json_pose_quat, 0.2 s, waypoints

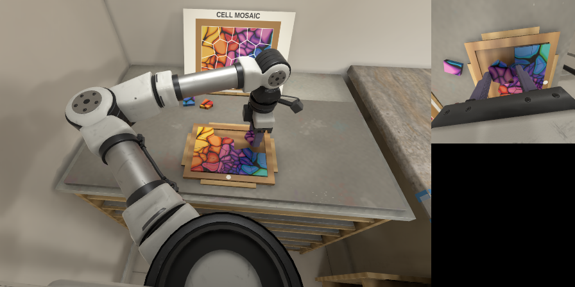R 631 -78 88, 0 0 -100, -99 -13 0, 54. Base. Head 5 53. Camera 244 7 547, 60 5 -80, 9 -100 0
{"arm": {"position": [0.631, -0.078, 0.088], "rotation": [0.001, 0.751, -0.661, 0.003], "gripper": 0.054}, "base": [0.000, 0.000, 0.000], "head": [0.091, 0.927]}

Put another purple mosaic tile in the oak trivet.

{"arm": {"position": [0.630, -0.059, 0.082], "rotation": [0.001, 0.633, -0.774, 0.003], "gripper": 0.048}, "head": [0.089, 0.925]}
